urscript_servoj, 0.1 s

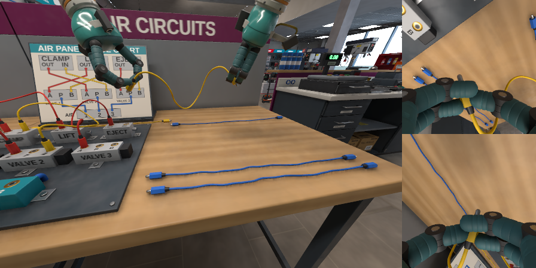R joints 105 56 -85 93 -90 58 76, 589 -87 1032, 40 27 -88, -90 29 -32, 0, tips 0 -9 129, 12 0 128, -12 13 131. L joints 93 62 -72 80 -63 77 9, 543 167 1022, -2 -43 -90, 89 -42 17, 0, tips 0 9 130, 12 0 128, -12 -12 131. Torso joints 474. Base. Head 0 26. Camera 200 0 1058, 90 0 -43, 0 -100 0
servoj([1.8322, 0.9788, -1.4785, 1.6259, -1.5703, 1.0147, 1.3324]) # right
rq_move(255) # right
set_thumb([0.000, -0.009, 0.129]) # right
set_index([0.012, 0.000, 0.128]) # right
set_middle([-0.012, 0.013, 0.131]) # right
servoj([1.6242, 1.0806, -1.2566, 1.3918, -1.0945, 1.3488, 0.1584]) # left
rq_move(255) # left
set_thumb([0.000, 0.009, 0.130]) # left
set_index([0.012, 0.000, 0.128]) # left
set_middle([-0.012, -0.012, 0.131]) # left
set_torso([0.474])
set_base([0.000, 0.000, 0.0000])
set_head([0.0011, 0.4495])

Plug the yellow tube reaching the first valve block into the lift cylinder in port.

servoj([1.8944, 0.9063, -1.5015, 1.6349, -1.6790, 0.9605, 1.6443]) # right
set_thumb([0.000, 0.000, 0.124]) # right
set_index([0.012, -0.003, 0.126]) # right
set_middle([-0.012, 0.000, 0.124]) # right
servoj([1.5891, 1.1094, -1.1877, 1.2788, -0.9853, 1.3821, 0.0280]) # left
set_thumb([0.000, 0.003, 0.126]) # left
set_index([0.012, 0.001, 0.127]) # left
set_middle([-0.012, -0.002, 0.126]) # left
set_torso([0.473])
set_base([0.000, 0.000, 0.0004])
